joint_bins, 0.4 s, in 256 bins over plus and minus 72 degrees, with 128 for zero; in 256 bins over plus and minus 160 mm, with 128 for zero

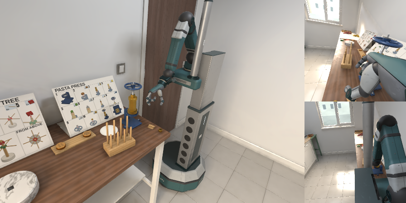R joints -94 34 132 -36 43, -10 515 1045, -44 32 -84, 49 87 8, 42, tips 15 7 118, 15 86 119, 6 44 74. Torso joints 792. Base. Camera -587 1224 1528, 58 -68 -45, -73 -68 8

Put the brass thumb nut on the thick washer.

125 161 125 91 148 112 128 128 128 128 128 128 128 128 128 128 128 128 128
